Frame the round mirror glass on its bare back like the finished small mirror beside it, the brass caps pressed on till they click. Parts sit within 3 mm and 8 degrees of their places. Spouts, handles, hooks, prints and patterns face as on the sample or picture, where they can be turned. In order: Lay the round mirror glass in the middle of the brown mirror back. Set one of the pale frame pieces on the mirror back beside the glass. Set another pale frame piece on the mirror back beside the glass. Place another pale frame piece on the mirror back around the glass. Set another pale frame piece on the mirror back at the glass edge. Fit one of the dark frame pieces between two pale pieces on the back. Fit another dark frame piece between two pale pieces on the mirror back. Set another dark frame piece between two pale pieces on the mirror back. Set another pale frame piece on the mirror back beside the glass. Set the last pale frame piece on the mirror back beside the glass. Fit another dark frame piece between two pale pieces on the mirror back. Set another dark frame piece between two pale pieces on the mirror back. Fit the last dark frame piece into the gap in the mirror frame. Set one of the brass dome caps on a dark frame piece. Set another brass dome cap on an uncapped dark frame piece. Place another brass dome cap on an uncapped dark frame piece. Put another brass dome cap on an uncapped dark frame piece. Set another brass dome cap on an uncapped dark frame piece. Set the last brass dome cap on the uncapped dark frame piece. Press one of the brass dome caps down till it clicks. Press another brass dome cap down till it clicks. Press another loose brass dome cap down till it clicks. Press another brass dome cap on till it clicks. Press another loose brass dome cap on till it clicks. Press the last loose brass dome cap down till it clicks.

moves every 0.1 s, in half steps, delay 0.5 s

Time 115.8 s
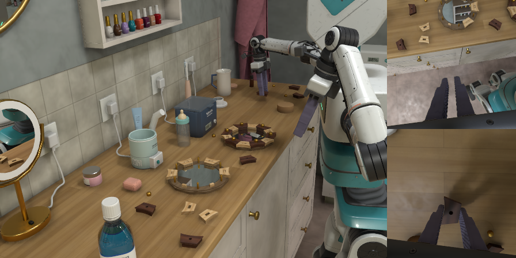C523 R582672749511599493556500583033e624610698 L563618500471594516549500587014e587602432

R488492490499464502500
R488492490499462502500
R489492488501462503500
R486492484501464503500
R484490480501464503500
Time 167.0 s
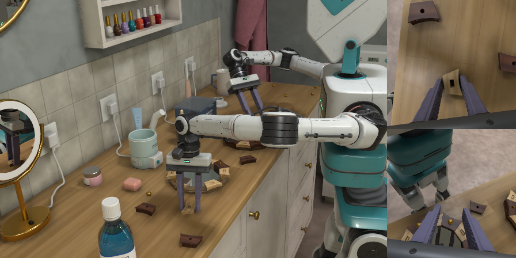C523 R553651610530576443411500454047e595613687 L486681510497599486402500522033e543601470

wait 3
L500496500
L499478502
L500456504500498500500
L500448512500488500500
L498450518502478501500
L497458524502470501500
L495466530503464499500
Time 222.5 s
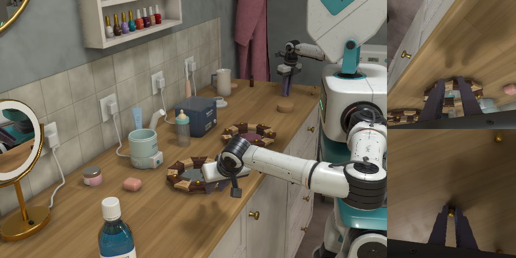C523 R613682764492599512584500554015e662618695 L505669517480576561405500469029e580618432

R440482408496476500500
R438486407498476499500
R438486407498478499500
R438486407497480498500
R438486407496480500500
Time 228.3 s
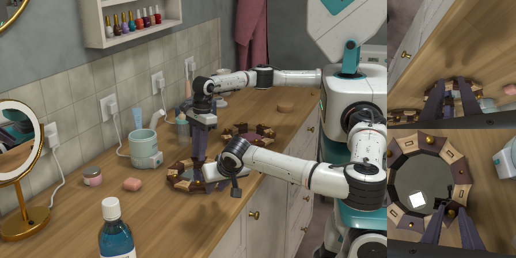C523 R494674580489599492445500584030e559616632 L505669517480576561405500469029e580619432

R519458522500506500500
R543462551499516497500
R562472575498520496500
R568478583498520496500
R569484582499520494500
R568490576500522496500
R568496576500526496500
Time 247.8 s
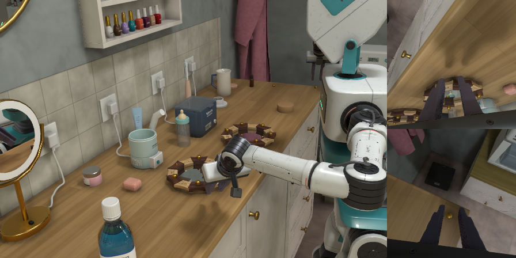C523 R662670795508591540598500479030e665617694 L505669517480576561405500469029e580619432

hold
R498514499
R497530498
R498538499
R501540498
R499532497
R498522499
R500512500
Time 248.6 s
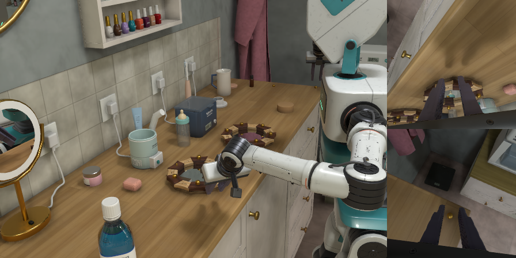C523 R662671795508591540598500479030e665617694 L505669517480576561405500469029e580619432

R500504500498500499500
R500500500
hold
hold
hold
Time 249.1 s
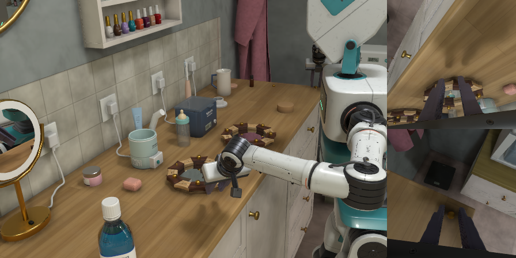C523 R662680795508591540598500479030e667619693 L505669517480576561405500469029e580619432

hold
R503500499
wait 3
R500500500500500500470
hold
hold
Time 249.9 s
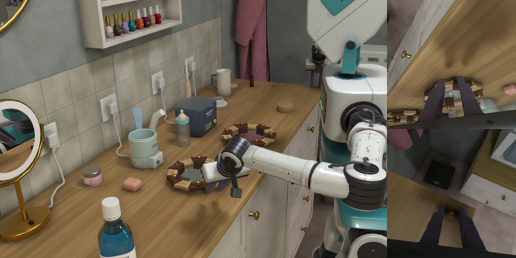C523 R662681795509592539598500479030e666619694 L505669517480576561405500469029e580619432

hold
hold
hold
hold
hold
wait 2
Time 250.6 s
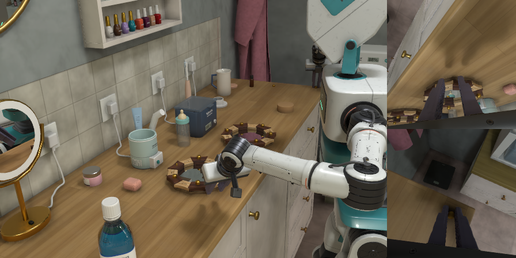C523 R662681795509592539598500479015e666619693 L505669517480576561405500469029e580619432

R498488499
R496466495
R490456482499494502500
R481460462494486501500
R468470439489478502500e549500472
R454482419486470503500e554504470
R448488406485466505500e554504468
R447490400482466505500e545504470
R447490400480466506500
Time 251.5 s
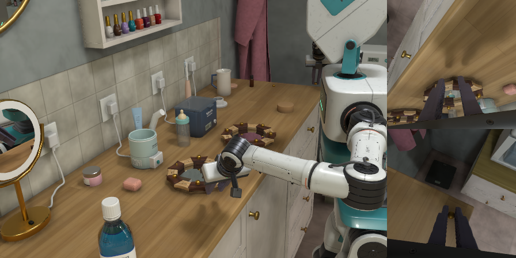C523 R660674792507592539598500482015e669617692 L505669517480576561405500469029e580619432

R444490401480464506500
R445490399482464505500
R444488398482466505500e521508482
R442490397482466505500e512510489 Le500500500
R438490399482468505500e505506492
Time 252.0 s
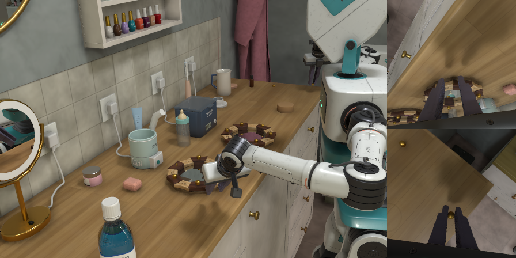C523 R648669768495596528599502511015e683618684 L505668517480576561405500469029e580619432

R438492404485468505500e505508496
R441492410490466505500e503508499
R443492419494464506500e500506500
R442494423497464505500e495506504
R439494424498464506500e494508506
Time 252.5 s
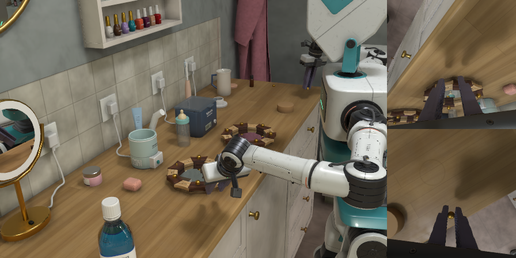C523 R633666741485598510591509541015e689618678 L505669517480576561405500469029e580618432

R436494422500462507500e489504510
R433494419501462506500e487504513
R432494417501462506500e478506519
R430494416501462506500e467504526
R429496417500462504500
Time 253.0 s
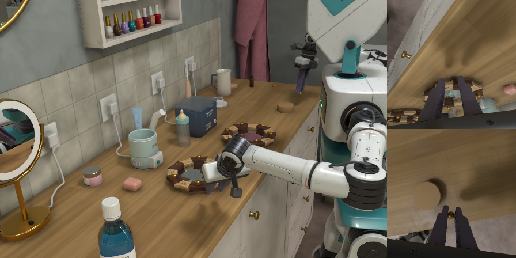C523 R618664718481598499573515567015e690620678 L505669517480576561405500469029e580619432

R429496417500462507500
R430496416500462507500
R430494416501464506500
R430494416501464506500
R430494416501462506500
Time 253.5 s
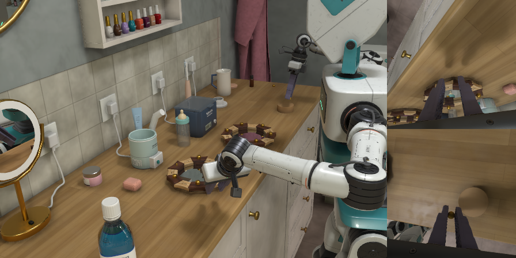C523 R597662694477597493540516590015e682621684 L505669517480576561405500469029e580618432

R432494417501462506500
R432494417500462507500
R432494417500464507500
R434496418501464506500
R435496419501462506500
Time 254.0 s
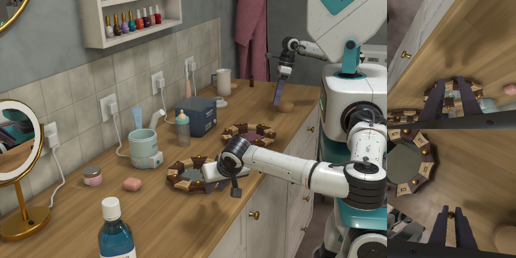C523 R580661673476596487509516598015e669619692 L505669517480576561405500469029e580618432

R438496418501462506500e401488499
R445498418501464506500e405484492
R446498416500470507500e407494486
R445500411500480507500e402498478
R447502405501486506500e399492469
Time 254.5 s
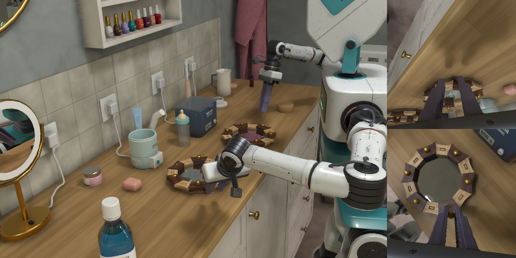C523 R560659647478595479470513594015e636617699 L505669517480576561405500469029e580618432

R449502401500490507500
R452502401498490506500
R456504401498490506500
R457506399500492507500
R457506399500492507500
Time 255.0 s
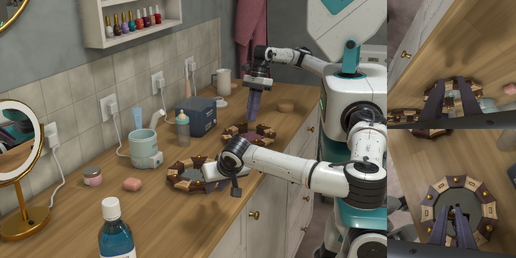C523 R547659626479595476448510585015e614615696 L505668517480576561405500469029e580618432

R458504398498490506500e428492431
R458504398498490506500e434488425
R457506399500490507500
R457506399500490507500
R457506399498490506500
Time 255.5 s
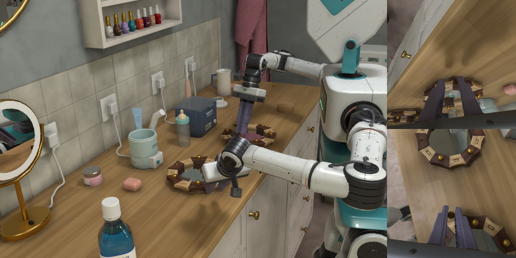C523 R533661595476594474439507579015e583613678 L505669517480576561405500469029e580618432

R457506399498490506500
R457506399500490507500
R458504402500490507500
R465510421498492506500
R478522453500496504500
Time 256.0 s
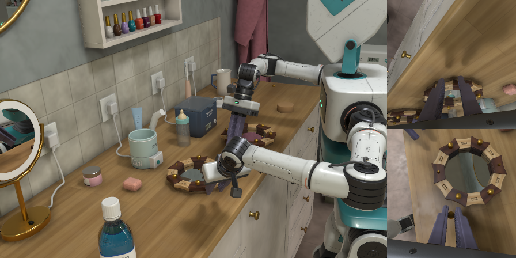C523 R523662570475593472432504573015e569611660 L505669517480577561405500469029e580619432

R488524481499498502500
hold
hold
R500500500
R500500500
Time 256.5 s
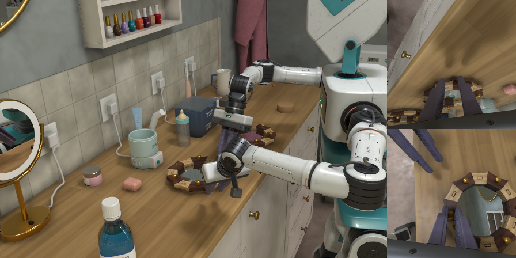C523 R513665545473592470426500567015e560612635 L505669517480576561405500469029e580618432

R499506502
R498518503
R498524503
R497520501
R498514499
R501512498
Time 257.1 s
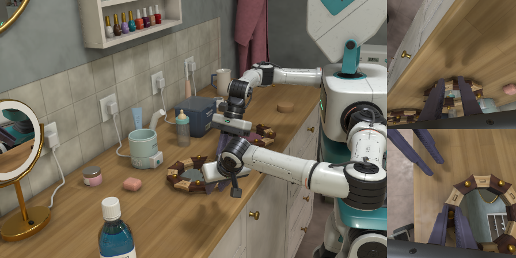C523 R512667544473591470426500567015e560613633 L505669517480576561405500469029e580619432

R500512500
hold
R500504500502500501500
hold
hold
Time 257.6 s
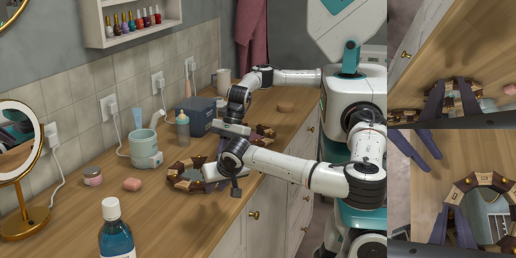C523 R511672544473591470426500567015e560616633 L505669517480576561405500469029e580619432

R500504500500500500515
hold
hold
hold
hold
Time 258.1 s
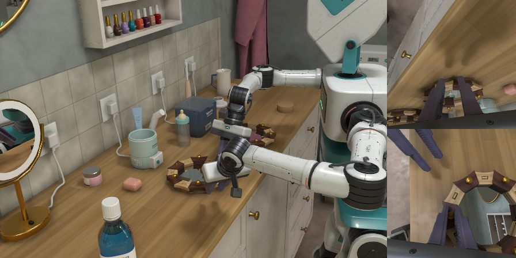C523 R511673544472591470426499567015e560616633 L505669517480576561405500469029e580619432

hold
hold
hold
R501490503
R503468507
R510458530501506498500
